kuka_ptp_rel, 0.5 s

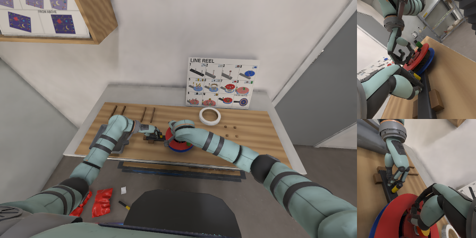R joints 43 13 -59 91 35 -80 70, 446 67 80, 6 3 -100, 89 45 7, 3, tips 15 28 90, 15 49 92, 5 38 53. L joints 17 24 -11 83 99 -83 -47, 442 162 40, 8 -28 -96, -25 93 -29, 0, tips 12 -40 102, 18 -43 106, 3 -42 104. Torso joints 316. Base. Camera 93 7 659, 61 6 -79, 8 -100 0

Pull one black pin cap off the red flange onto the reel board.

R: PTP_REL {A1 -1.87, A2 10.77, A3 4.49, A4 15.91, A5 9.40, A6 -5.43, A7 -3.19}
R: GRIP(0.0)
R: SET_thumb({thumb_x 0.0, thumb_y -1.2, thumb_z -0.1})
R: SET_index({index_x 0.1, index_y 1.8, index_z 0.8})
L: PTP_REL {A1 0.00, A2 0.08, A3 -0.03, A4 0.29, A5 -0.02, A6 -0.04, A7 0.27}
SET_torso({t1 -1.0})
